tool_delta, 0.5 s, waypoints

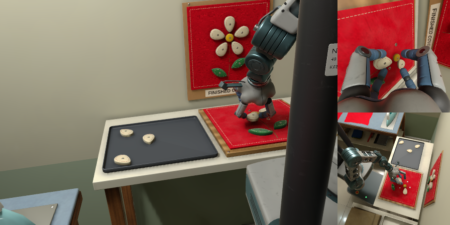R 251 348 844, 10 78 62, 78 -45 43, 59, tips 0 -39 157, 39 0 157, 0 39 157, -39 0 157. Camera 409, -3 38 93, 100 8 0

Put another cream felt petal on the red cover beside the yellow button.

R504503525500500500499t500501500i500500501m500500500r502500499
